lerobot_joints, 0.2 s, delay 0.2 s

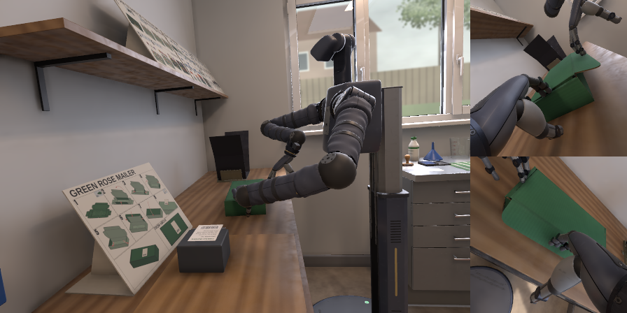R joints 78 25 -109 140 40 -97 119, 307 -54 88, -17 0 -99, 99 -1 -17, 96, tips 15 -12 123, 21 103 124, 4 109 125, -12 107 122, -28 105 102. L joints 33 55 -59 93 143 -43 -97, 468 138 55, 12 -59 -80, -16 79 -60, 69, tips 15 -5 125, 24 -89 125, 7 -89 125, -9 -40 66, -22 -39 59. Torso joints 771. Base. Camera 340 1214 393, 14 -98 -13, -99 -14 -8
{"right_j1.pos": 77.5, "right_j2.pos": 25.0, "right_j3.pos": -108.8, "right_j4.pos": 140.3, "right_j5.pos": 40.4, "right_j6.pos": -97.4, "right_j7.pos": 119.1, "right_grip.pos": 100, "right_thumb_x.pos": 15.1, "right_thumb_y.pos": -12.1, "right_thumb_z.pos": 123.0, "right_index_x.pos": 21.2, "right_index_y.pos": 102.8, "right_index_z.pos": 124.4, "right_middle_x.pos": 3.9, "right_middle_y.pos": 109.4, "right_middle_z.pos": 124.6, "right_ring_x.pos": -12.4, "right_ring_y.pos": 106.8, "right_ring_z.pos": 121.7, "right_little_x.pos": -28.4, "right_little_y.pos": 104.6, "right_little_z.pos": 102.0, "left_j1.pos": 33.0, "left_j2.pos": 55.2, "left_j3.pos": -59.1, "left_j4.pos": 93.1, "left_j5.pos": 142.7, "left_j6.pos": -42.6, "left_j7.pos": -97.1, "left_grip.pos": 72, "left_thumb_x.pos": 14.8, "left_thumb_y.pos": -4.7, "left_thumb_z.pos": 124.7, "left_index_x.pos": 23.9, "left_index_y.pos": -89.0, "left_index_z.pos": 125.1, "left_middle_x.pos": 6.7, "left_middle_y.pos": -89.0, "left_middle_z.pos": 125.2, "left_ring_x.pos": -9.4, "left_ring_y.pos": -40.0, "left_ring_z.pos": 65.7, "left_little_x.pos": -21.6, "left_little_y.pos": -38.9, "left_little_z.pos": 59.1, "t1.pos": 771.3, "forward.pos": 0.0, "left.pos": 0.0, "turn_left.pos": 0.0}

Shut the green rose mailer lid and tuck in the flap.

{"right_j1.pos": 86.1, "right_j2.pos": 28.4, "right_j3.pos": -98.5, "right_j4.pos": 138.5, "right_j5.pos": 54.9, "right_j6.pos": -95.6, "right_j7.pos": 111.2, "right_grip.pos": 100, "right_thumb_x.pos": 15.0, "right_thumb_y.pos": -12.3, "right_thumb_z.pos": 123.4, "right_index_x.pos": 21.2, "right_index_y.pos": 105.8, "right_index_z.pos": 124.4, "right_middle_x.pos": 3.9, "right_middle_y.pos": 106.1, "right_middle_z.pos": 125.4, "right_ring_x.pos": -12.5, "right_ring_y.pos": 107.5, "right_ring_z.pos": 120.9, "right_little_x.pos": -28.4, "right_little_y.pos": 104.6, "right_little_z.pos": 102.0, "left_j1.pos": 33.4, "left_j2.pos": 55.0, "left_j3.pos": -60.0, "left_j4.pos": 92.8, "left_j5.pos": 141.7, "left_j6.pos": -42.3, "left_j7.pos": -96.4, "left_grip.pos": 70, "left_thumb_x.pos": 15.0, "left_thumb_y.pos": -4.6, "left_thumb_z.pos": 124.8, "left_index_x.pos": 23.8, "left_index_y.pos": -89.2, "left_index_z.pos": 125.8, "left_middle_x.pos": 6.7, "left_middle_y.pos": -83.3, "left_middle_z.pos": 125.4, "left_ring_x.pos": -9.4, "left_ring_y.pos": -40.0, "left_ring_z.pos": 65.7, "left_little_x.pos": -21.4, "left_little_y.pos": -38.9, "left_little_z.pos": 59.2, "t1.pos": 771.1, "forward.pos": -0.1, "left.pos": 0.0, "turn_left.pos": 0.0}
